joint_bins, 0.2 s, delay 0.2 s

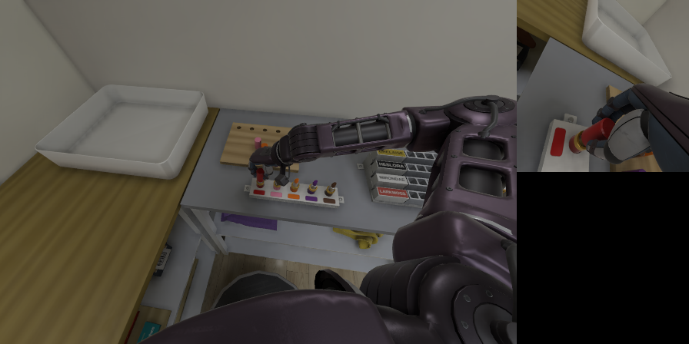R joints 94 58 -111 130 53 -44 45, 420 -103 77, 1 2 -100, 74 68 2, 16, tips 12 24 105, 20 53 106, 6 54 106, -9 36 47, -18 35 42. Torso joints 615. Head -14 54. Camera 121 -20 526, 56 -14 -81, -25 -97 0

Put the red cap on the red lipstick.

126 128 128 127 126 129 128 5 128 128 128 128 128 128 128 128 128 128 128 128 128 128 128 128 128 128
